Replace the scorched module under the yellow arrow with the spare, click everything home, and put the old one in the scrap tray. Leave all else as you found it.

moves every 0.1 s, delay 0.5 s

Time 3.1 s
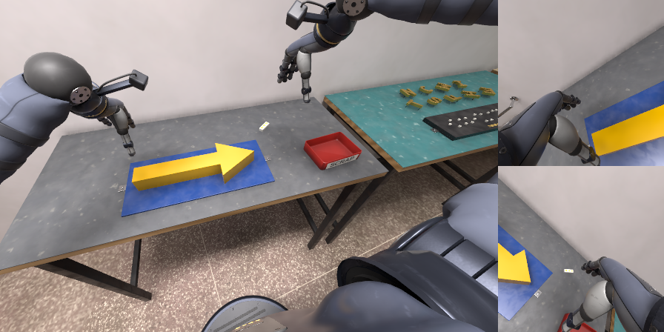C548 R529556367500600500459500591096t515488623i521606624m504606625r487607622l472604602e605505297 L423579344500600500541500409096t515512623i521394624m504394625r487393622l472396602e386562263

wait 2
Ri501500500r500489501l500498501
Ri502500500m501500500r500458494l502476507
Rm502500500r502436467l506446496
Rm502500500r503448447l507438468
Ri501500500r502475456l504462454
Rr501496479l502488462
Rl500500484
Rr500501495l501500495
Rl500500498
Rr500500498 Li501500500r500511501l500502501
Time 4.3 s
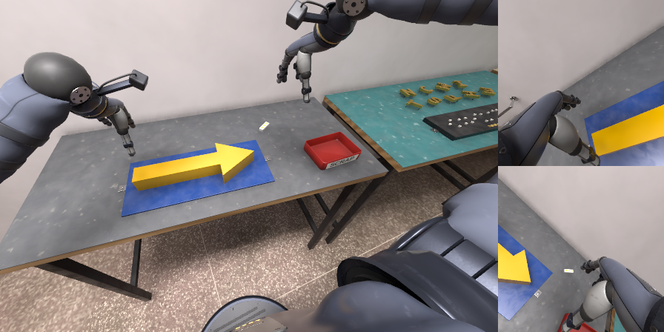C548 R529556367500600500459500591096t515488623i523606624m506606625r489543592l477551598e605505297 L423579344500600500541500409096t515512623i521394624m504394625r487393622l472396602e386562263

Rr500500499 Li502500500m501500500r500542494l502524507
Li502500500m502500500r502564467l506554496
Rr500501499 Lr503552448l507562468
Lr502524453l504538454
Li501500500l502512463
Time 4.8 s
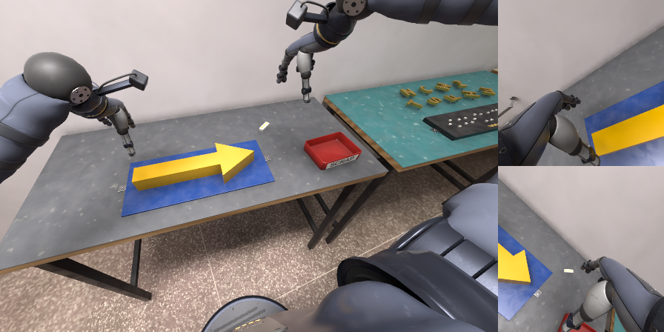C548 R529556367500600500459500591096t515488623i524605624m506606625r490540567l479539560e605505297 L423579344500600500541500409096t515512623i521394624m504394625r487393622l472396602e386562263

Ll500499483
Lt500499500i500502500m500501500r500500497
L508503501500501500500t500491501i500508501m500509500
L520507503500502500500t500489501i500508501m500512500
L533512505500503500500t500492501i500507501m500511500
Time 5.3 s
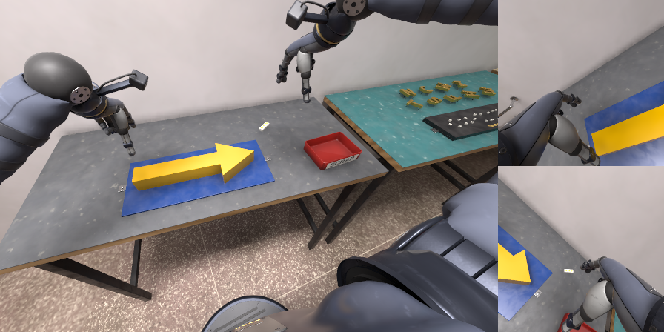C548 R529556367500600500459500591096t515488623i524605624m506606625r490540566l478539560e605505297 L423579344500600500541500409096t515512623i523394624m506394625r490460574l478462577e386562263

L542516507500504500500t500495500i500506500m500505500
L548518508500505500500t500495501i500503500l501500499
L549518508500505500500t500486501i500506501m500505500r500499498l501500497
L547522507500505500500t500499500i500501500m500501500r500499500l501500500e525508517
L542528506500505500500r500500501e522510513
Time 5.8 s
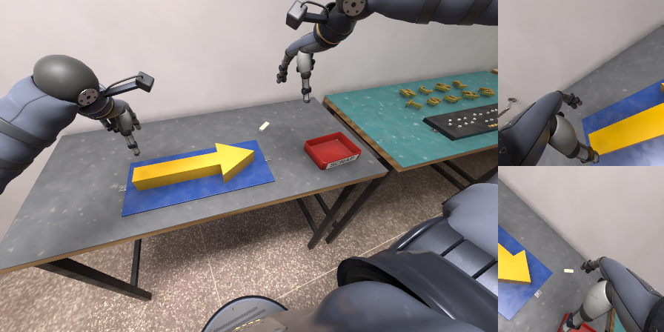C548 R529556367500600500459500591096t515488623i524605624m506606625r490540566l478539560e605505297 L427580345500600500540500408088t515505624i524401625m506401625r490460566l478461560e388563265

L532535505501504500500l500500501
L519541503501503500500
L508538501
L502528500
L499517500
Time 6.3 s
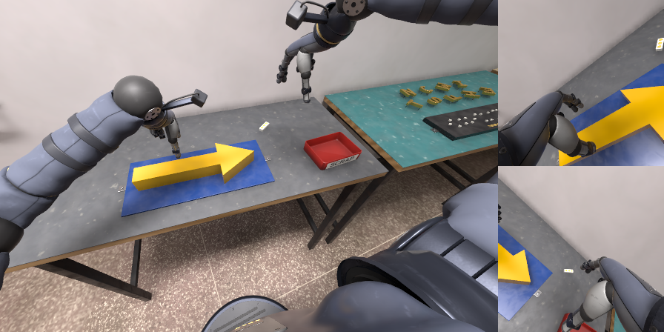C548 R529556367500600500459500591096t515488623i524605624m506606625r490540566l478539560e605505297 L451590349500600500531500405069t515493625i524409626m506409625r490460565l479461558e400568275

L499509499
L500504500
L500502500
hold
hold
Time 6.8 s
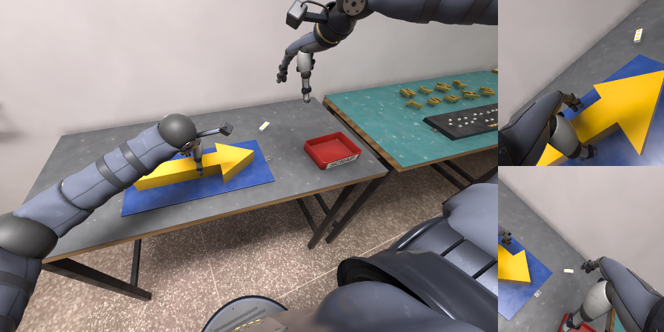C548 R529556367500600500459500591096t515488623i524605624m506606625r490540566l478539560e605505297 L461609351500600500527500404076t515499624i524408625m506408625r490460566l479461560e406577276

Lt500499500m500501500
L500499500t500495500i500505500m500505500
L500498500t500491500i500509500m500509500
L500498500t500488500i500512500m500512500
Lt500489500i500512500m500512500
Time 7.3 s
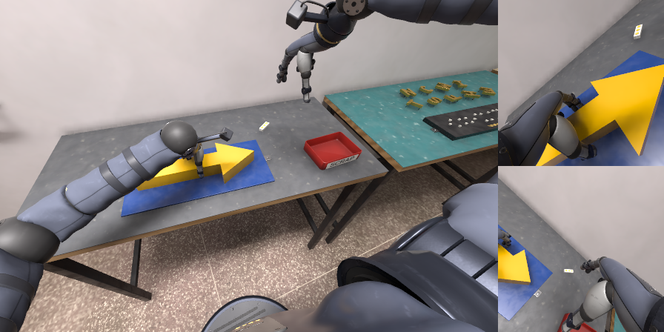C548 R529556367500600500459500591096t515488623i524605624m506606625r490540566l478539560e605505297 L461611351500600500527500404076t515499624i524408625m506408625r490460566l479461560e406578275

Lt500490500i500512500m500512500
Lt500501500
Lt501485498i499506499m500506498r500500498l500500499
Lt502468493i498513497m500512495r500500497l500500497
Lt504455487i498518496m500517494l501500497
Li498519496m500518494r500500497
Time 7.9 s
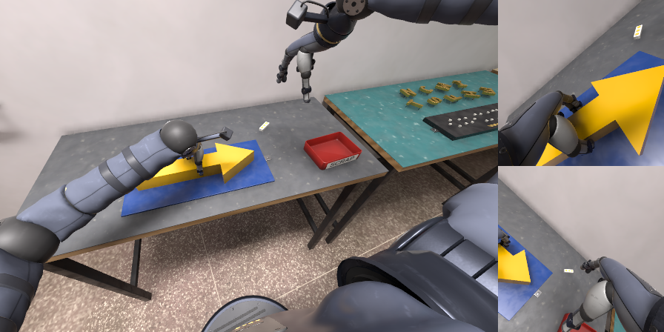C548 R529556367500600500459500591096t515488623i524605624m506606625r490540566l478539560e605505297 L461611351500600500527500404053t515489625i524421626m506420626r490460566l479461560e406578275

Lt504456486i498523495m499522493r500500497l501499498
Rt500504501i500493501m500496500 L500499500l501499498
Rt500512501i500485501m500488500 L500495500r500500497l500500498
Rt500511501i500486501m500488500 L500492500m500522493l500500498
Rt500513500i500489500m500488500 L500487500500500500500r500499497l500500498
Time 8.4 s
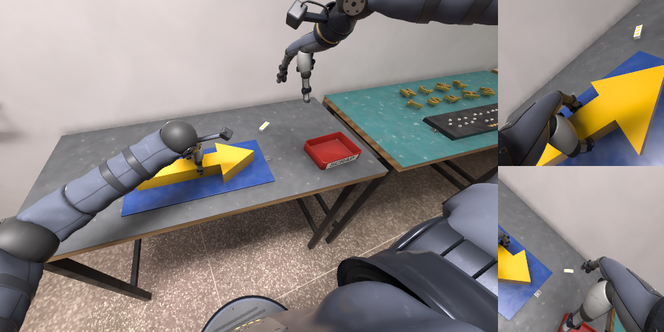C548 R529556367500600500459500591096t515488623i524605624m506606625r490540566l478539560e605505297 L461611351500600500527500404050t515487624i523422625m506422625r490460563l479461557e406578275

Rt500512500i500489500m500488500 L499482500
Rt500513500i500489500m500488500 L498478499r500499498l500499498
Rt500513500i500489500m500488500 L494473500e495483503
Rt500511500i500488500m500488500 L478476502
Rt500510500i500488500m500488500 L460483503r500499499l500499499
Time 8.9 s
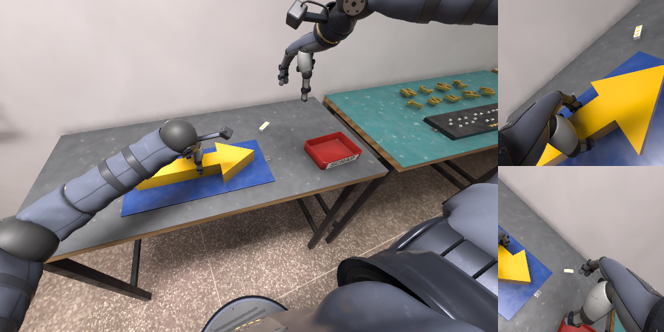C549 R529556367500600499459500591079t515499624i524591626m506595625r490540566l478539560e605505297 L461609350500600500527500404049t515487624i523422625m506422625r490460560l479460554e406578275

Rt500509500i500494500m500488500 L449491503
Rt500508500i500495500m500495500 L445497504
Rt500503500m500496500 L445500504r499499499
Rt500503500 L446500504
Rt500504499i500497499m500496499r500500499l501500499 L446499504e479495480
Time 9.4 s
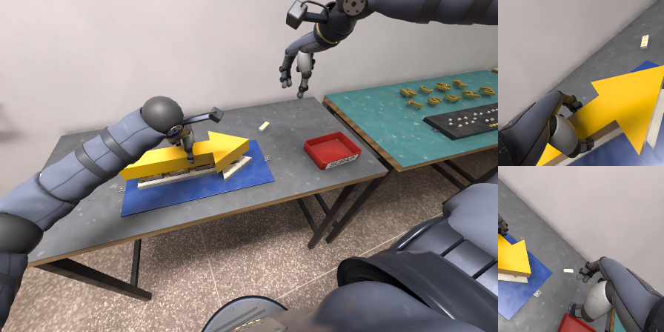C548 R529556367499600500459500591043t515517624i524573626m506576625r490540566l478539560e604505297 L454598351500600500527500404049t515487624i523422625m506422625r490459557l478459552e403571276

Rt500502500i500500499m500499500r500500499l501500500 L446499504e482494482
Ri500501500r500499500 L446499504e485495484
Rr500500501 L446500504e487496485
L446499504
L446499504
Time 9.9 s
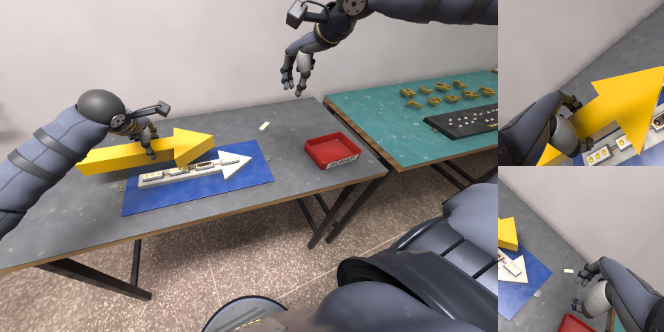C548 R529556367499600500459500591027t515525624i524567626m506567625r490540566l478539560e605505297 L425596353500600500527500404049t515486624i523422625m506422625r490458556l478458551e390570265

L446500503
L446500504
L447499504
L449499504
L456499503
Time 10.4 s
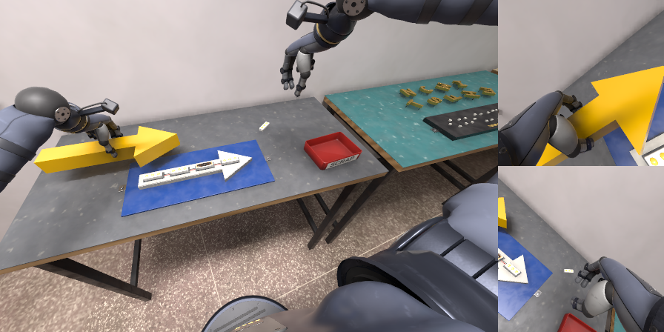C548 R529556367500600500459500591025t515527624i524567626m506566625r490540567l479539560e605505297 L396597356500600500527500404049t515486624i523422625m506422625r490458556l478458551e382568257

L466499502
L482499501
hold
L500499500
hold
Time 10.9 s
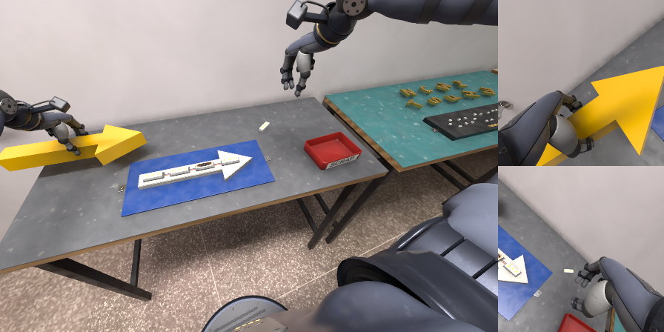C548 R529556367500600500459500591025t515527624i524567626m506566625r490540567l479539560e605505297 L367597358501600500527499404049t515486624i523422625m506422625r490458556l478458551e381565256

hold
R502500500
R506500501500502500500
R513500502500504501500
R520501503500506502500
R525503503500507502500
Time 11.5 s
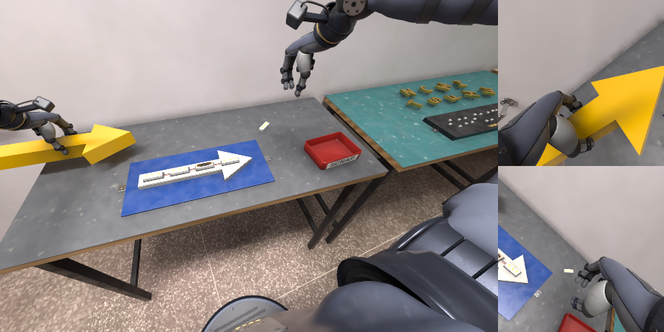C548 R529556367500600500459500591025t515527624i524567626m506566625r490540567l479539560e605505297 L360597358500600500527500404049t515486624i523422625m506422625r490458556l478458551e382563258

R530506503499509502500e515512490
R533509503498510503500e517515489
R534512503498510504500e519521489
R533516501498511504500
R531520500497511504500
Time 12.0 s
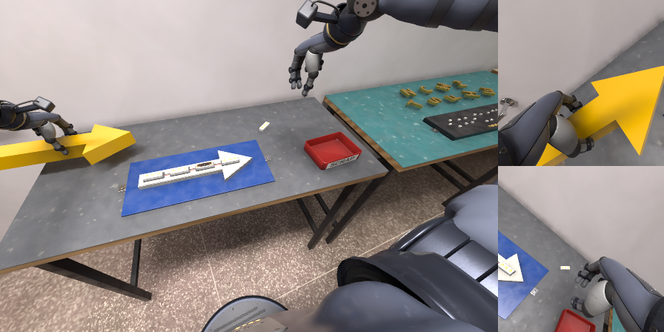C548 R536557368498600500466500594025t515527624i524567626m506566625r490540567l479539560e608507296 L360597358500600500527500404049t515486624i523422625m506422625r490458556l478458551e382563258

R526525499495510505500
R519529498494510506500e513538498
R511532498494508506500e510540501
R501534497494506505500e505543507
R491535497494504504500e500543513
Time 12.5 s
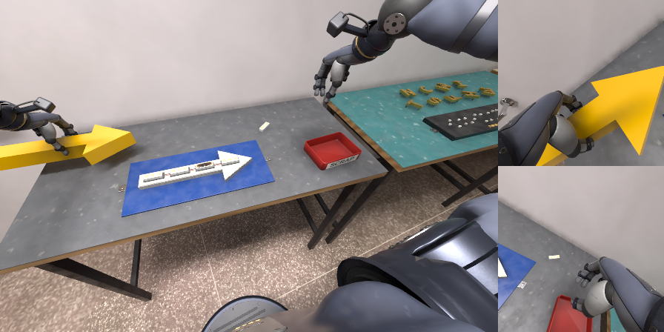C548 R553564369490599497484501599025t515527624i524567626m506566625r490540567l479539560e618519290 L360597358500600500527500404049t515486624i523422625m506422625r490458556l478458551e382563258

R480534497494502504500e496544517
R471530498495500503500e490541522
R462526498496498502500e485535525
R455520497497496501500e479529529
R451515496498495499500e475525531
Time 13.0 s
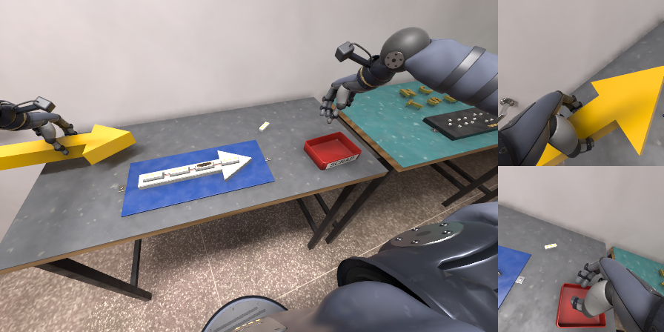C548 R558580368478597489498511599025t515527624i524567626m506566625r490540567l479539560e624540290 L360597358500600500527500404049t515486624i523422625m506422625r490458556l478458551e382563258

R449510495500494498500e471518532
R449504495502493497500e470512531
R451500494504492496500e468506530
R454496493505493495500e467499529
R457494492506493494500e467493527
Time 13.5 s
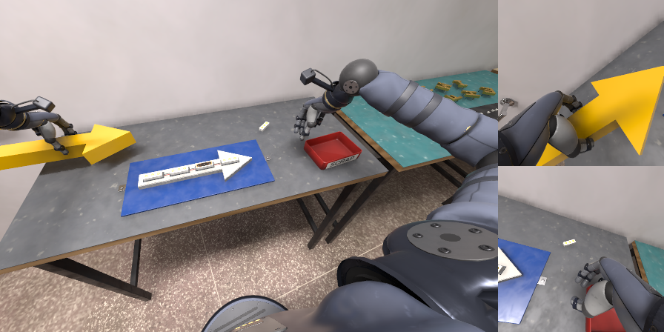C548 R539594366475595480495519598025t515527624i524567626m506566625r490540567l479539560e617560302 L360597358500600500527500404049t515486624i523422625m506422625r490458556l478458551e382563258

R461492493507494494500e469489524
R467491493507494494500e472488520
R472490493507495495500e475488516
R477491494507496495500e478488513
R482492495506497496500e482488510
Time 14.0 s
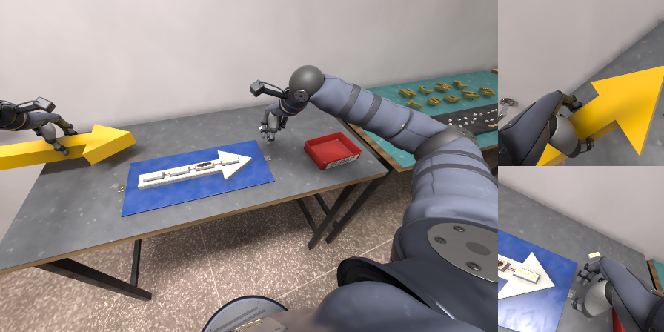C548 R513595363485597483483515597025t515527624i524567626m506566625r490540567l479539560e600565319 L360597358500600500527500404049t515486624i523422625m506422625r490458556l478458551e382563258

R485493496505497497500e484489508
R490495498504498497500e488492506
R494497499503499498500e493496503 Le499497500
R498498499
hold
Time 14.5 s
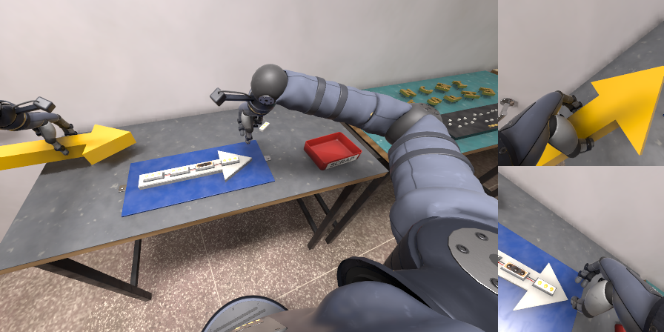C548 R497591361497600495475504597025t515527624i524567626m506566625r490540567l479539560e586559329 L360597358500600500527500404049t515486624i523422625m506422625r490458556l478458551e382563258

hold
hold
R498500500
R488504497
R477509493501500500500
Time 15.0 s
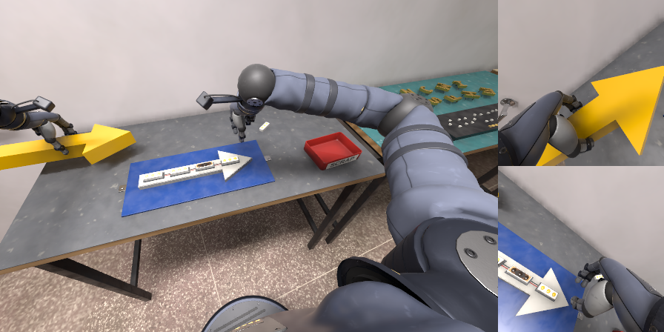C548 R493589360500600500473500596025t515527624i524567626m506566625r490540567l479539560e580555332 L360597358500600500527500404049t515486624i523422625m506422625r490458556l478458551e382563258

R467513490502500501500
R461516488502500501500
R458518487502500500500e459508508
R459519487502500501500e460509505
R467525490503500501500e468512502
R477531493e479514500
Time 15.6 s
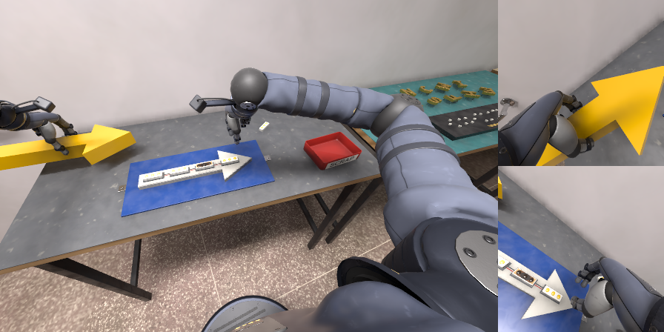C548 R488591359500600501472499596025t515527624i524567626m506566625r490540567l479539560e575556333 L360597358500600500527500404049t515486624i523422625m506422625r490458556l478458551e382563258

R488529496
R496524498
R499517499
R500511499
hold
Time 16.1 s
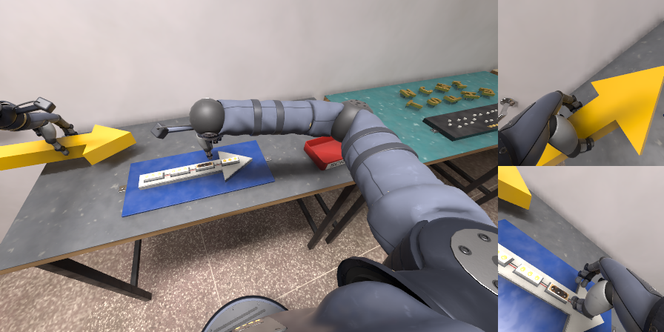C548 R468602353499600504473495596025t515527624i524567626m506566625r490540567l479539560e556562337 L360597358500600500527500404049t515486624i523422625m506422625r490458556l478458551e382563258

R501504500
hold
Rt501499500
Rt501500500i500499500m500499500
R501502500t501505499i500497499m500497499r500500499l500500499
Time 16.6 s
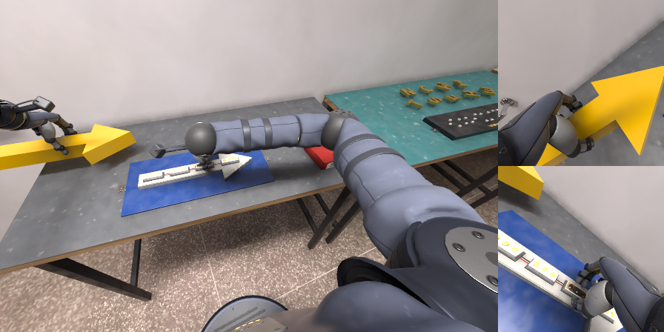C548 R464612352498600505473494596025t515527624i524567626m506566625r490540567l479539560e552567336 L360596358500600500527500404049t515486624i523422625m506422625r490458556l478458551e382563258

R501500500t501511498i499494499m500495498r500500497l500500498
Rt503523493i499489497m500490496l500500497
Rt504534485i498484494m499485493r500500497
Rt505536482i498485494m499486493r500500497l501501497
Rt505536482i498484494m499484493r500500497
Rr500500497l501501498
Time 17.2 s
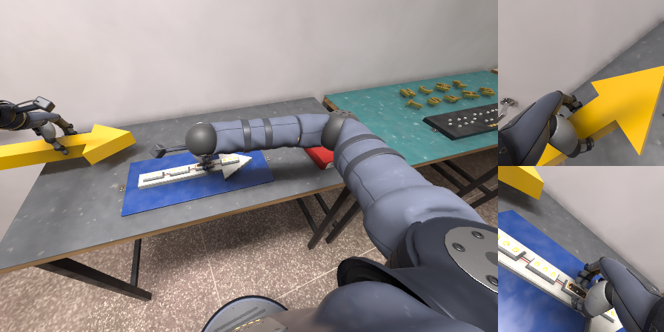C548 R464612351498600505472495596021t515529624i524565625m506565625r490540566l479539559e553567336 L360597359500600500527500404049t515486624i523422625m506422625r490458556l478458551e382563258

Rr500500497l500500498
R500498502l500500498
R500497502r500501497l500500498
hold
R500496502
